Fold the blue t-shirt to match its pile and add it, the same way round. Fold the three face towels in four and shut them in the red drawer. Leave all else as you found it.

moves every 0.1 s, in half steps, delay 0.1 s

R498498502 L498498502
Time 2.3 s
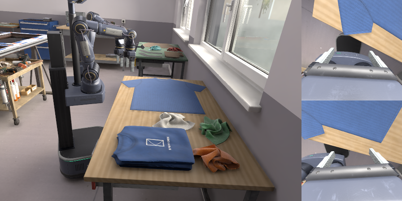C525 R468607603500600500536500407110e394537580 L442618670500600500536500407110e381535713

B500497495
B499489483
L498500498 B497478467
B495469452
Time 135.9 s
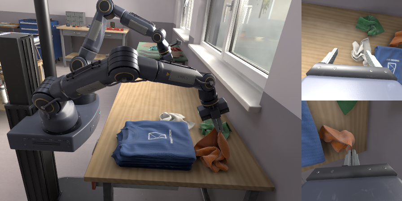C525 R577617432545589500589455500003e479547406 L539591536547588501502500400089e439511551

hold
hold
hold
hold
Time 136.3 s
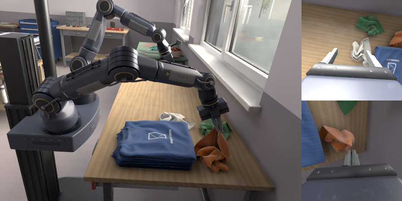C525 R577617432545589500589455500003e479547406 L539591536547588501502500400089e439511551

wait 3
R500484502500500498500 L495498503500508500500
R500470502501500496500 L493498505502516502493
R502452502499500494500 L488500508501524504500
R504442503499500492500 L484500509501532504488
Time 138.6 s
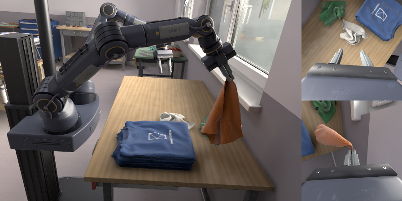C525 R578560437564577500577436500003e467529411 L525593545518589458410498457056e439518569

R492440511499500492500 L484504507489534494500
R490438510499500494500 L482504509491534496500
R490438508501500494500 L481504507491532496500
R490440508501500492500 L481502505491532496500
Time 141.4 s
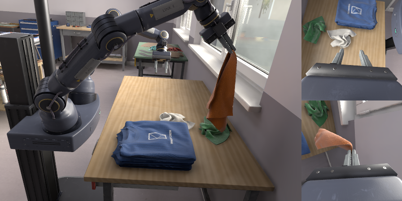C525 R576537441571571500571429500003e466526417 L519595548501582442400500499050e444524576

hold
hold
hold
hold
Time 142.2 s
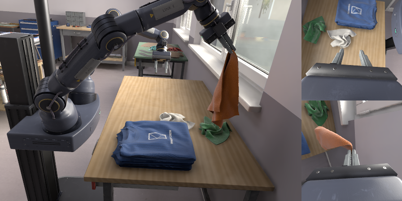C525 R576537441571571500571429500003e466526417 L519595548501582442400500499050e444524576

hold
hold
hold
hold
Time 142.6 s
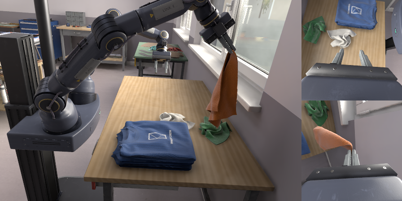C525 R576537441571571500571429500003e466526417 L519595548501582442400500499050e444524576

hold
hold
hold
hold
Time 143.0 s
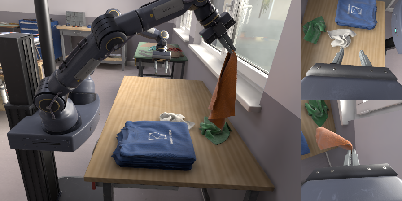C525 R576537441571571500571429500003e466526417 L519595548501582442400500499050e444524576

hold
hold
hold
hold
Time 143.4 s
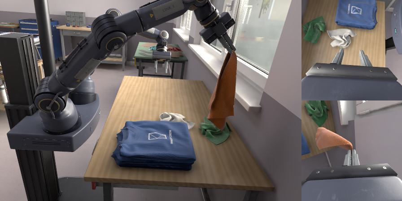C525 R576537441571571500571429500003e466526417 L519595548501582442400500499050e444524576

hold
hold
hold
hold
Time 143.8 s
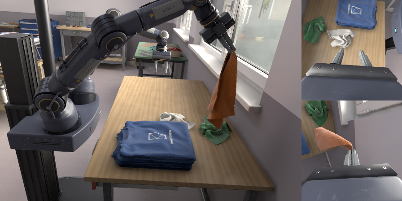C525 R576537441571571500571429500003e466526417 L519595548501582442400500499050e444524576

hold
hold
hold
hold
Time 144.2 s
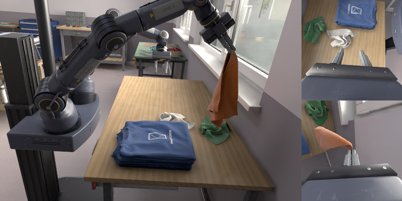C525 R576537441571571500571429500003e466526417 L519595548501582442400500499050e444524576

hold
hold
hold
hold
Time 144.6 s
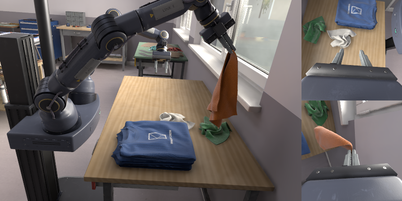C525 R576537441571571500571429500003e466526417 L519595548501582442400500499050e444524576

hold
hold
hold
hold
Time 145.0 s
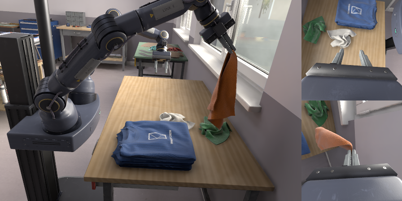C525 R576537441571571500571429500003e466526417 L519595548501582442400500499050e444524576

hold
hold
hold
hold
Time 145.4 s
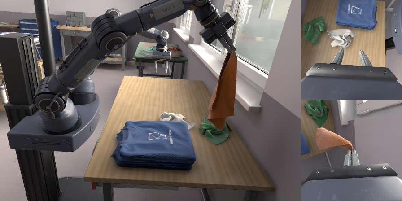C525 R576537441571571500571429500003e466526417 L519595548501582442400500499050e444524576

hold
hold
hold
hold
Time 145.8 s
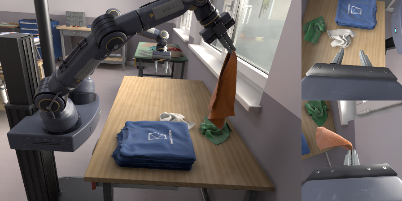C525 R576537441571571500571429500003e466526417 L519595548501582442400500499050e444524576

hold
hold
hold
hold
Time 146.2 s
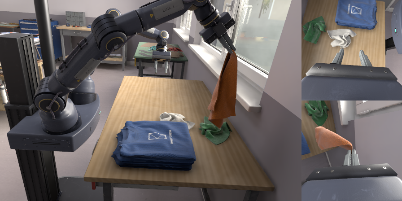C525 R576537441571571500571429500003e466526417 L519595548501582442400500499050e444524576

hold
hold
hold
hold
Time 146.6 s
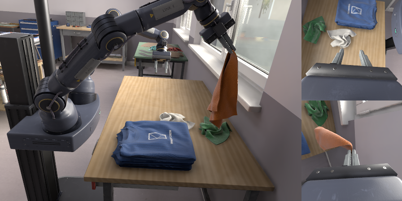C525 R576537441571571500571429500003e466526417 L519595548501582442400500499050e444524576

hold
hold
B500502500
B500507500
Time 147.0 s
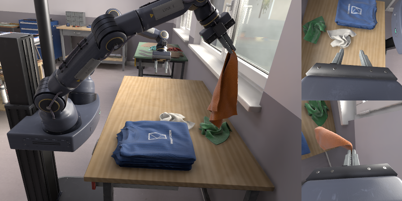C525 R576537441571571500571429500003e466526417 L519595548501582442400500499050e444524576

B499516500
B499526500
R495498505 B498536500
B498544500
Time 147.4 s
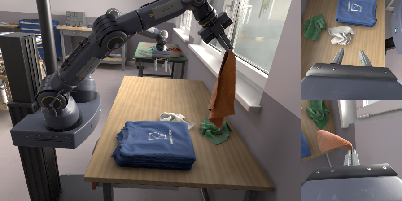C525 R576538451571571501571429500003e465526428 L519595558501582443400500499050e443524586

B497551500
B497558501
B497562501
B497565500
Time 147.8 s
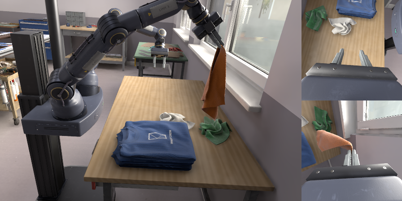C525 R574537473571571501571429500003e464526446 L518595580501582443400500499050e442524604

B497567500
B497568501
B497569501
B497565500
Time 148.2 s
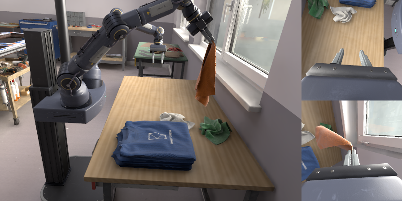C525 R573538503571571501571429500003e463526475 L516595610501582442400500499050e441524633

B497563500
B497556500
B497552500
B498544500
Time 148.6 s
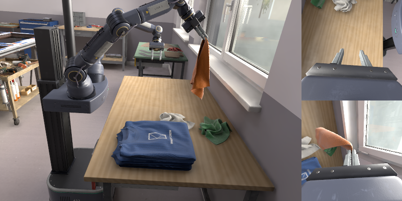C525 R571537532571571500571429500003e461526508 L515595639501582442400500499050e439524666

B498536501
B499527501
B499518500
B500508500
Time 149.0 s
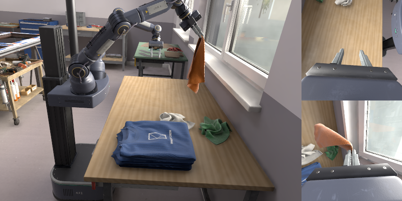C525 R571537544571571501571429501003e460526518 L514595651501582442400500499050e438524677

hold
hold
hold
hold
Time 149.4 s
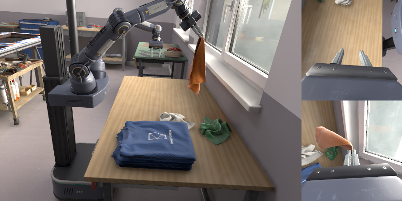C525 R571538544571571501571429500003e460526521 L514595652501582442400500499050e438524679

R496498499 L498498500
hold
R486496500500500502500 L497496495496500499500
R473494505501500506500 L497494493492500499500
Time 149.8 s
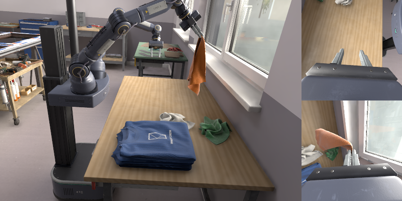C525 R571538545571571501571429501003e460526521 L514595652501582442400500499050e438524679

R457490511500500512500 L497490491488500500500
R445488514499500516500 L498488487486502500500
R438488515499500518500 L498488487484502499500
R436492515501500518500 L496488487482500501500
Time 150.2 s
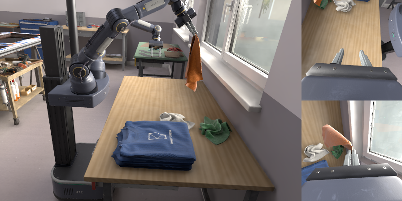C525 R561536548564577500577436501003e458523521 L514593650501576435400501500050e438526680

R436496517500500520500 L496488487482500501500
R438498515498500520500 L496486487482500499500
R440498518503500519500 L496486487482500499500
R436500517507500519500 L494486487482500499500
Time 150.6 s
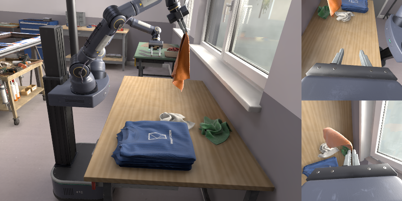C525 R548535552552585500585448501003e454520522 L514590647501566425400500499050e439528683

R436502519509498520500 L494488487484500499500
R438504517509496520500 L494488489484500499500
R438506517510496522500 L492488488484500501500
R436506519510498522500 L492488488484500501500
